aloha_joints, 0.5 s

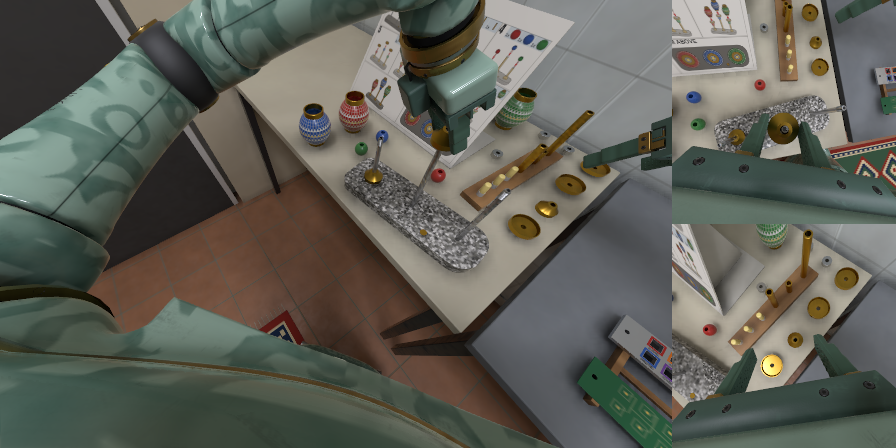R joints 113 67 -88 108 108 -87 -127, 583 -326 168, 46 12 -88, 26 -96 1, 80. L joints 101 16 -66 106 112 -107 -115, 502 -45 211, 26 -41 -88, -83 -56 1, 41. Torso joints 208. Base. Head 19 60. Camera 189 21 423, 48 16 -86, 32 -95 0
[1.763, 0.285, -1.150, 1.848, 1.960, -1.865, -2.008, 0.37, 1.968, 1.173, -1.536, 1.892, 1.890, -1.511, -2.223, 0.73, 0.208, 0.000, 0.000, 0.000, 0.323, 1.043]

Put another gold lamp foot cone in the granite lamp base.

[1.317, 0.416, -1.054, 2.133, 1.343, -1.555, -2.174, 0.28, 1.969, 1.173, -1.535, 1.891, 1.892, -1.512, -2.224, 0.73, 0.207, 0.000, 0.000, 0.000, 0.323, 1.043]
